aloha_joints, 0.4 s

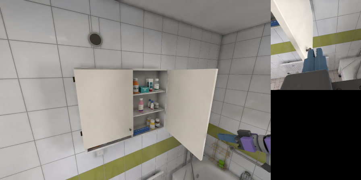R joints 111 10 4 15 -122 -32 85, 53 -573 777, 87 -26 -42, -28 -96 1, 5. Torso joints 332. Base. Camera 38 74 1131, 74 -65 -20, -66 -75 0
[1.939, 0.182, 0.069, 0.260, -2.133, -0.564, 1.480, 0.05, 0.332, 0.000, 0.000, 0.000]

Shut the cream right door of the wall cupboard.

[1.876, 0.156, 0.041, 0.295, -2.084, -0.526, 1.473, 0.08, 0.332, 0.000, 0.000, 0.000]
